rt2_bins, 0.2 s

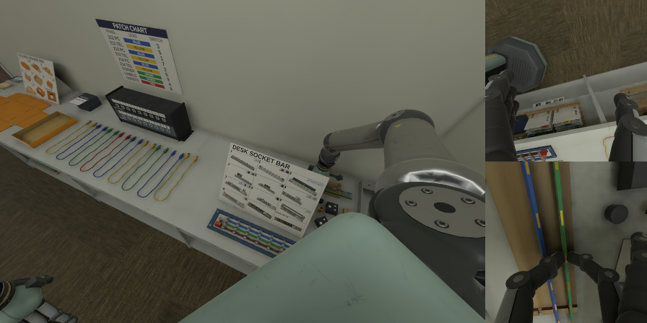R 392 -616 24, -2 3 -100, -61 79 4, 0, tips 0 -10 144, 23 87 141, 0 7 146, -23 88 140. L 401 381 211, -1 -1 -100, 96 26 -1, 126, tips 0 76 145, 23 -74 147, 0 -74 147, -23 -74 147. Base. Head -30 50. Camera 121 -40 839, 56 -32 -77, -50 -87 0

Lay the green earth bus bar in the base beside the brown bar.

0 129 128 147 128 128 128 255 128 128 128 128 125 130 128 128 128 128 125 130 128 128 128 128 128 128 0 128 128 128 128 128 128 128 128 128 128 128 128 128 128 128 128 128
